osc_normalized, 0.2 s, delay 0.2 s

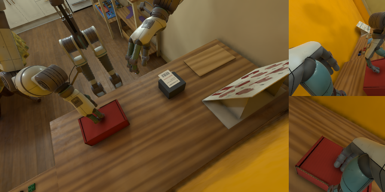R 547 -91 100, -15 15 -98, 99 6 -14, 50, tips 21 22 153, 30 94 154, 6 93 154. L 601 167 318, 21 -37 -90, -44 79 -43, 55, tips 21 -20 153, 30 -96 155, 6 -96 155. Base. Camera 952 35 688, -49 18 -85, 50 86 -11

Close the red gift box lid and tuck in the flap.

[-0.003, 0.002, 0.110, 0.000, 0.000, 0.000, 0.10, 0.000, 0.000, 0.000, 0.000, 0.000, 0.000, -0.001, 0.006, -0.001, 0.000, 0.000, 0.000, 0.000, 0.000, 0.000, 0.07, 0.000, 0.000, 0.000, 0.000, 0.000, 0.000, 0.000, 0.000, 0.000, 0.000, 0.000, 0.000]
